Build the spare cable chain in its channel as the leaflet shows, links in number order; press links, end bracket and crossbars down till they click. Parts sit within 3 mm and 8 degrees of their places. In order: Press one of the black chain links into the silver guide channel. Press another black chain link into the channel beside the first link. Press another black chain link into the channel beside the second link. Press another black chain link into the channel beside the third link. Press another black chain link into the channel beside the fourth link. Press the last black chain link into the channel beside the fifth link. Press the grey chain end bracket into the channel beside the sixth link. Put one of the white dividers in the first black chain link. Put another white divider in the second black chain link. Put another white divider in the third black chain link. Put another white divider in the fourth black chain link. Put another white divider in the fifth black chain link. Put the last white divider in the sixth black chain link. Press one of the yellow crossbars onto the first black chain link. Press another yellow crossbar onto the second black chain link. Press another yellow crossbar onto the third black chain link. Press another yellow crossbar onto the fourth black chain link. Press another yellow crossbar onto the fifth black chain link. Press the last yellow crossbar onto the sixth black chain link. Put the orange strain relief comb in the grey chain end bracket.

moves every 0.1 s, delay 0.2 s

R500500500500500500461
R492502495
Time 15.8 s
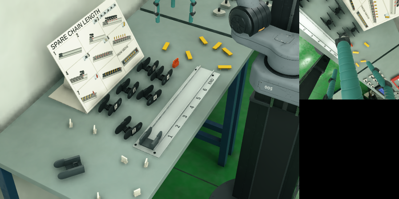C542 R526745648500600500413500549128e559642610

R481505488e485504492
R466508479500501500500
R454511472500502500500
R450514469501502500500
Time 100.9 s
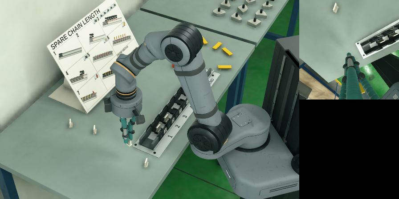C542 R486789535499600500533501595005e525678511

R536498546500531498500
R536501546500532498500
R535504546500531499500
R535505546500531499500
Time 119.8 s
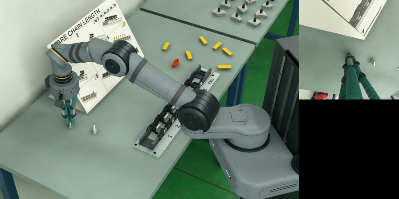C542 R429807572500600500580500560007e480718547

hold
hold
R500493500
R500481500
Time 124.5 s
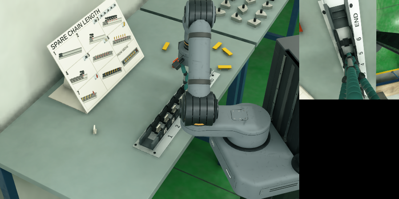C542 R541805615499600499600501500005e541694571

hold
hold
R500493500
R500481500
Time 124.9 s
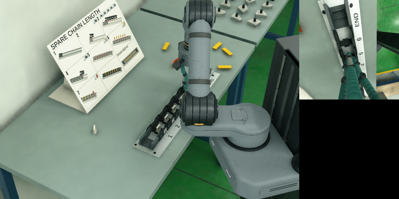C542 R542806615499600499600501500011e542694571

R491472495500499500509
R476470486500496500500
R462476479500494500500
R454486474499492500500
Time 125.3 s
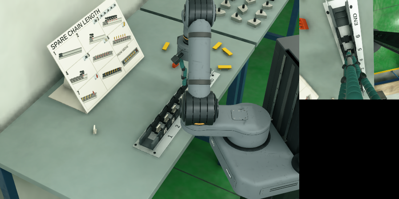C542 R539797614499600500600501502015e541690567

R451495472499492500500
R450499472500491500500
R449500471500491500500
R449502471500490500500
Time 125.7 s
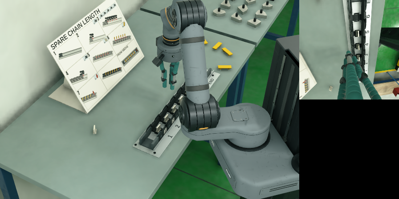C542 R519792602499600499599501513020e532686556

R450503472500490501500
R451504472500490501500
R451504472500490501500
R450504472500490501500
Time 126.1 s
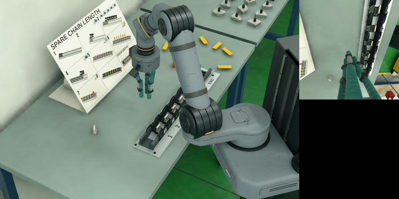C542 R497792589500600500596501528020e522686547

R449505472500491501500
R450506472500491500500
R451507472500491501500
R451508472500492501500
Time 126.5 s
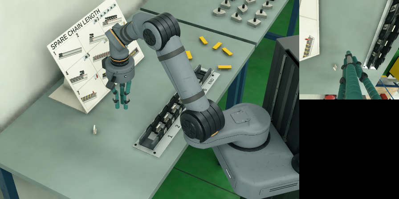C542 R475795577500600500591500542020e511689541

R458508476500494501500
R470509483500496501500
R483508492
R492504497
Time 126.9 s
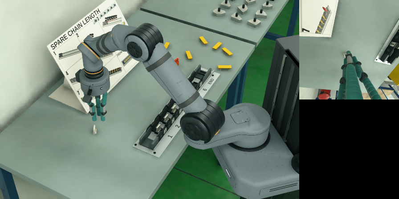C542 R455798565501600500586499552020e499696537

hold
R499500500
hold
hold
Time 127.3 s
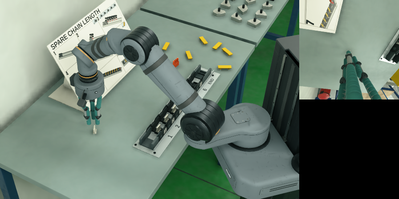C542 R452800564500600500585500552020e496698536

hold
R502509501500499500500
R502517501500498500500
R501518500
R500514499500500500480
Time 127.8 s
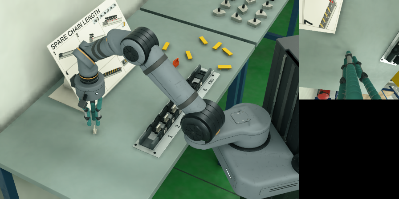C542 R453802564500600500585500553020e496699536

R500508500
R500503500
hold
hold
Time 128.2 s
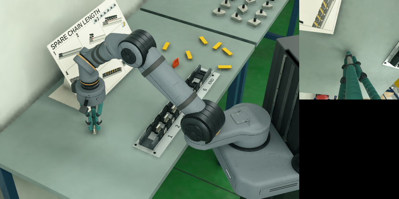C542 R452808564500600500585500553012e494701537

hold
hold
hold
R500498500
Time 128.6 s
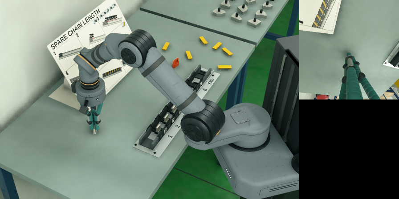C542 R452808564500600500585500553006e494701537

R500488500
R502476501
R511464507500502500500
R522460514500504500500
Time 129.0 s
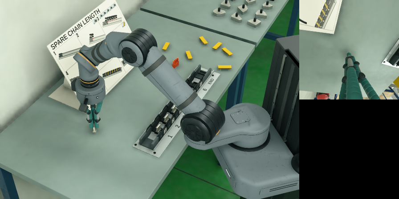C542 R452804564500600500585500553005e495700537

R533467522499506499500
R542478528499507499500e527486508
R546487531499507499500
R548492531500507499500
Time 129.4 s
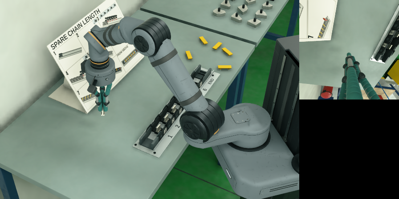C542 R463789571499600500588501548005e504691537

R548496532500508499500
R548498532500508499500
R548499532500509498500
R548500532500509499500
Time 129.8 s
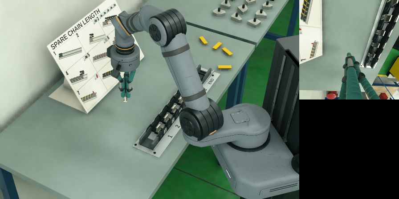C542 R484786585498600500593502537005e516686542

R548501532500508499500
R548502531500508499500
R548503531500508499500
R547503532500508500500
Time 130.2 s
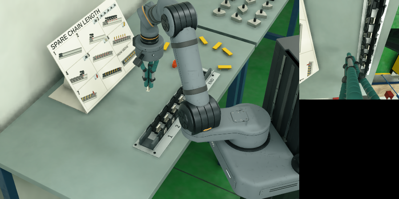C542 R505786599499600500597501525005e525685550

R547504532500508500500
R547506531500508500500
R547508531500507499500
R546510531500506499500
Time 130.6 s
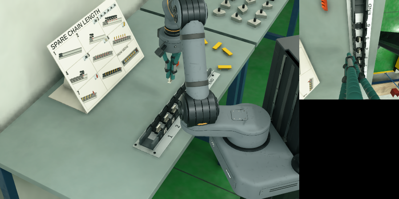C542 R526787613499600499599501513005e533686561

R542517529501506500500
R537523524501505500500
R522525514501503499500
R506523505
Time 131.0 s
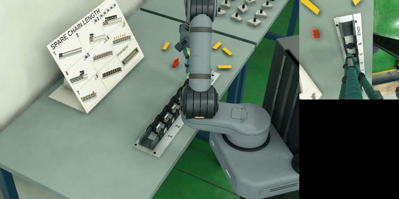C542 R545794626499600498600501504005e543690574

R499516500
R499507499501500500500
hold
hold
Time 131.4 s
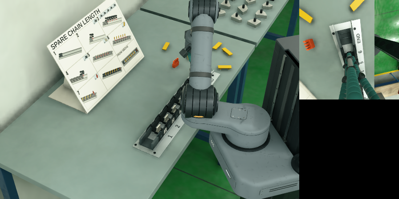C542 R549802629500600499600500502005e546695580

R499500500
hold
hold
R499502498
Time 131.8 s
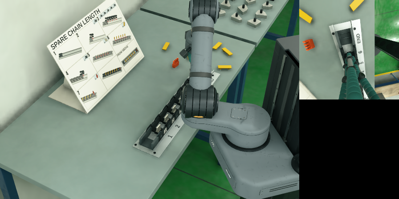C542 R549802629499600499600501502005e546695580

R498505497499500500500
R499507498
R501508501
R502506501
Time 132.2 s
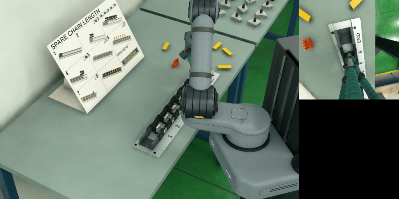C542 R548804628499600499600501502005e545696580

R501505501
R500505501
R499503500
hold
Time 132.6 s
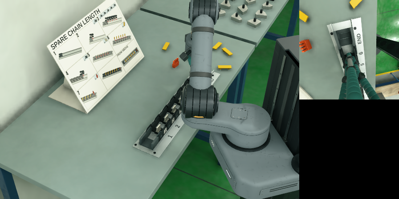C542 R549806628499600498600501502005e546697582

R499501500
hold
hold
R499501500500500501510
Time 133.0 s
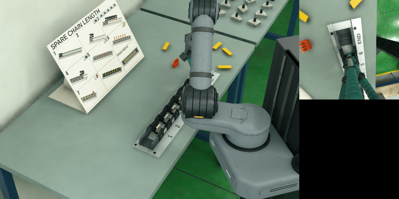C542 R549806628500600499600501502005e546697582

R499501500500500501505
R500501500
hold
R500494500
